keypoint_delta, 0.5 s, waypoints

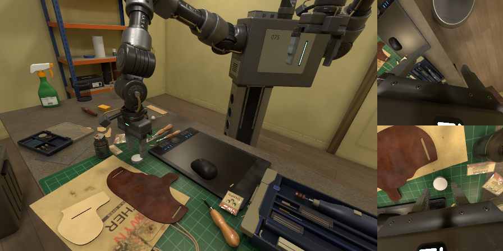R -154 370 495, 0 100 0, -80 0 60, 53. L 364 67 566, 0 100 0, 100 0 8, 110. Camera 1167, 3 47 88, 100 -5 0

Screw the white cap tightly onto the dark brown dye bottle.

R500530500499501501499501501 L500500500
